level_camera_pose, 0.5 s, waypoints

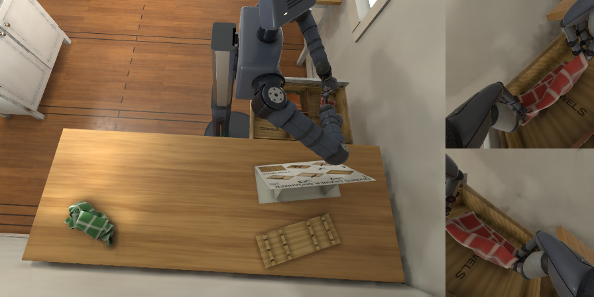R 642 1094 508, 5 100 5, 100 -4 -3, 1, tips 16 35 125, 21 50 126, 4 51 126, -13 47 121, -27 49 109. L 652 1096 704, 3 100 -5, -97 4 24, 0, tips 15 -36 124, 22 -48 125, 4 -48 125, -13 -47 122, -28 -49 109. Base. Camera 1202, 1 95 30, 100 -1 0
R661774377505600505600496497001t500500500i500500500m500500500r500500500l500500500 L663774426503600495403504524000t500500500i500500500m500500500r500500500l500500500 B500500500

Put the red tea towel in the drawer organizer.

R655784377501600505600499498000t501520493i499490496m500495498 L658784426499600496403500524001t501484494i498510497m500503498
